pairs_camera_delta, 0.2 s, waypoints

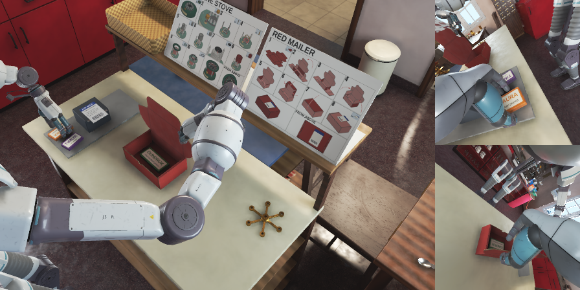R -92 -26 1420, -19 31 93, -91 30 -29, 21, tips 21 29 153, 22 87 155, 9 55 93. L -706 -72 1727, 2 66 75, -82 -42 39, 66, tips 21 -14 153, 30 -100 155, 6 -101 154. Base. Camera 1302, 0 -65 -76

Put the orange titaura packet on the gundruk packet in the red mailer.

R: position x=+0 y=+0 z=+1 rotation rx=+0.0 ry=+0.1 rz=-0.1 thumb thumb_x=+0 thumb_y=+0 thumb_z=+0 index index_x=+0 index_y=+0 index_z=+0 middle middle_x=+0 middle_y=+0 middle_z=+0 | L: position x=+0 y=+3 z=+4 rotation rx=+0.2 ry=+0.0 rz=+0.0 grip=-3 thumb thumb_x=+0 thumb_y=-1 thumb_z=+0 index index_x=+0 index_y=+1 index_z=+0 middle middle_x=+0 middle_y=+1 middle_z=+0 | base forward=+0 left=+0 turn_left=+0.0
